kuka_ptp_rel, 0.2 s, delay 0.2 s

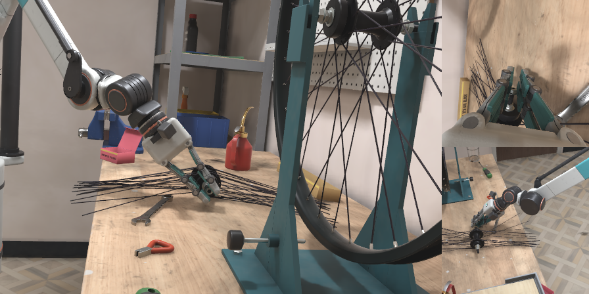R joints -3 33 135 21 49 -130, 793 111 40, 64 30 -70, -55 -46 -70, 14. Torso joints 18. Camera 1302 -673 275, -52 84 -15, 84 54 10

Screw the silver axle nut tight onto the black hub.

PTP_REL {A1 -3.29, A2 7.31, A3 -8.54, A4 -9.96, A5 15.77, A6 2.36}
GRIP(0.2)
